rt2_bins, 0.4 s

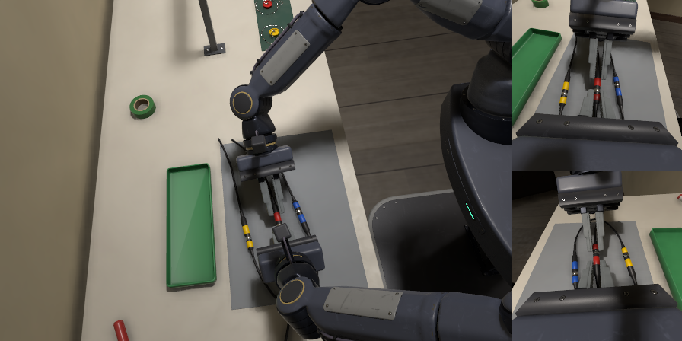R 569 7 41, -9 81 -59, 99 10 0, 12. L 563 59 41, 8 -75 -65, -99 -11 0, 11. Camera 576 309 795, 3 -46 -89, -99 10 -9

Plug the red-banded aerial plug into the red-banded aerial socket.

0 127 129 111 128 128 128 255 128 127 112 128 128 128 255
